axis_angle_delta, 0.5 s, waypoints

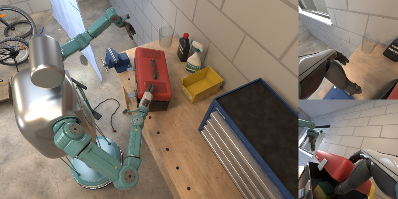R 497 -65 1074, 42 70 -57, 63 23 75, 85, tips 15 -4 124, 21 96 125, 4 96 126. L 610 411 1105, 29 -48 -82, -48 -82 31, 84, tips 15 3 124, 21 -96 125, 4 -96 125. Camera 215 -677 2027, 24 49 -84, 90 -43 0

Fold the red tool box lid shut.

right position: -1.3 -1.1 -2.1; rotation: -0.36 -0.62 0.70 8.1; gripper: 8.2; thumb: 0.0 0.3 0.0; index: 0.0 0.0 0.0; middle: 0.0 0.0 0.0
left position: 0.0 0.0 0.0; gripper: 8.4; thumb: 0.0 -0.1 0.1; index: 0.0 0.0 0.0; middle: 0.0 0.0 0.0
